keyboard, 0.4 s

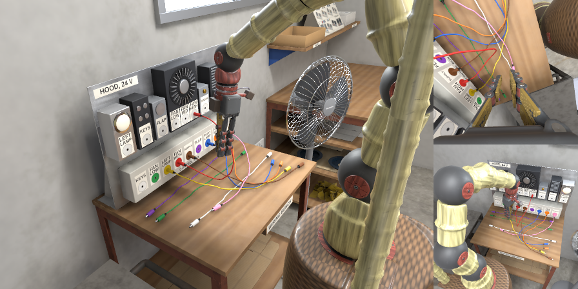R -6 485 894, -11 99 -6, 50 0 -87, 20. Camera 679, -2 47 88, 100 4 0

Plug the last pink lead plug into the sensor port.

> a10 f8 s43 i1 q6 l1
